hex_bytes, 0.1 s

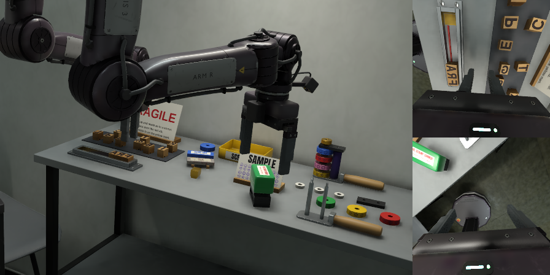R 144 357 1034, 0 100 0, 55 0 -84, 110. L -167 471 1455, 0 100 0, 45 0 89, 31. Base. Camera 1329, 3 30 95, 100 -9 0

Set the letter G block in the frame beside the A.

8008008008008008000008028C181B800800800B88800800800
